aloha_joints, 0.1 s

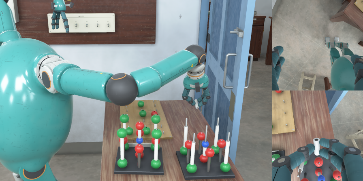R joints 13 95 8 90 107 -76 43, 448 -510 199, 40 24 -89, 75 -65 16, 7, tips 0 -14 146, 12 11 146, -12 10 147. L joints 15 135 23 105 -39 99 -58, 294 326 389, 0 0 -100, 0 -100 0, 126, tips 0 75 145, 12 -74 147, -12 -74 147. Torso joints 479. Base. Camera -439 -1275 657, 58 74 -34, 79 -61 1
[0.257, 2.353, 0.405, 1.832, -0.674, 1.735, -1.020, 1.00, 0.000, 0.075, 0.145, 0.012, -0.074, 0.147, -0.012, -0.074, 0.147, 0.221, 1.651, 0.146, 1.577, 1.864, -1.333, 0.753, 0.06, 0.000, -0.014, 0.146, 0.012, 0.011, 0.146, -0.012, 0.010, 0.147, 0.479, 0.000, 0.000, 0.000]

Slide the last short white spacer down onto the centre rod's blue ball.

[0.259, 2.352, 0.406, 1.832, -0.675, 1.736, -1.018, 1.00, 0.000, 0.075, 0.145, 0.012, -0.074, 0.147, -0.012, -0.074, 0.147, -0.022, 1.554, 0.453, 1.598, 1.854, -1.300, 0.761, 0.00, 0.000, -0.010, 0.144, 0.012, 0.008, 0.145, -0.012, 0.007, 0.146, 0.479, 0.000, 0.000, 0.000]
